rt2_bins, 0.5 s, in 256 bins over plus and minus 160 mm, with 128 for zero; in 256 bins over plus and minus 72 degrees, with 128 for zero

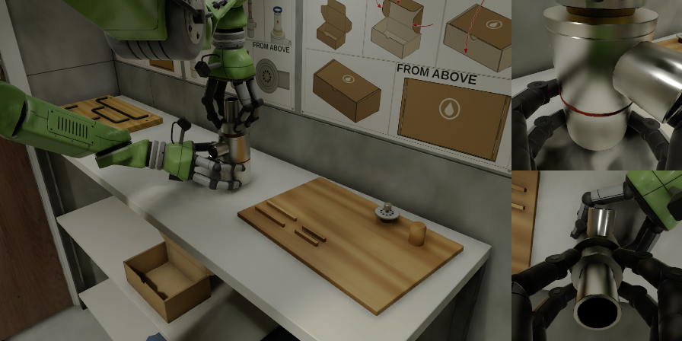R 586 -42 136, -1 1 -100, 10 99 1, 31, tips 19 -24 146, 18 23 146, -18 24 146, -18 -22 146. L 585 -41 32, 58 -77 -27, -80 -60 0, 56, tips 18 37 146, 18 -35 146, -18 -36 146, -18 38 146. Base. Camera -93 -475 426, 78 44 -45, 48 -88 -3

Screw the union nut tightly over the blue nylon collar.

0 128 128 130 128 128 128 188 129 114 133 128 148 135 128 147 135 128 110 134 128 128 128 128 128 128 172 128 128 128 128 128 128 128 128 128 128 128 128 128 128 128
